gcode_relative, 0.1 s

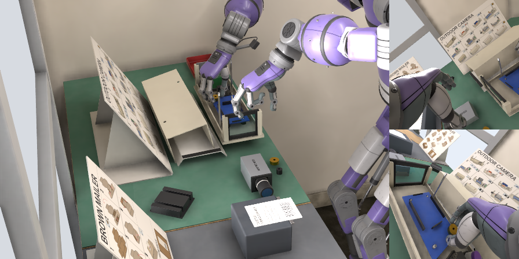R 505 -139 37, 0 -1 -100, 90 43 -1, 30, tips 16 24 124, 24 69 125, 6 69 125, -10 40 65. L 474 156 146, 0 0 -100, -100 1 0, 75, tips 15 -2 125, 24 -92 126, 6 -92 125, -10 -40 66. Base. Camera 908 1471 959, -17 -83 -53, -97 24 -6

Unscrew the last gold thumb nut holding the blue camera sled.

T1 G91 G1 X0.6 Y0.0 Z0.0 A0.0 B-0.2 C-11.5 S29.0
T2 G91 G1 X0.0 Y0.0 Z0.0 A0.0 B0.0 C0.0 S75.0
